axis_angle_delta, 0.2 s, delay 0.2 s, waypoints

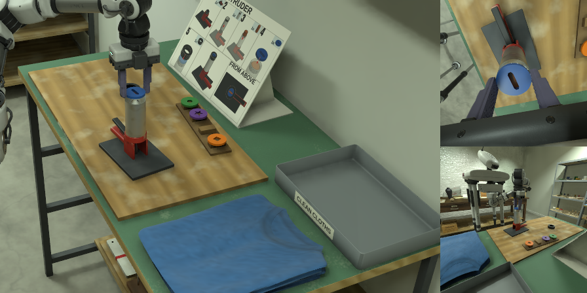R 624 41 210, 0 0 -100, 100 -4 0, 49. Base. Camera 16 -1395 1087, 43 72 -55, 88 -48 5

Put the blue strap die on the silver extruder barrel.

position: 0.0 0.0 0.0; gripper: 6.8
base: -0.1 0.0 0.0
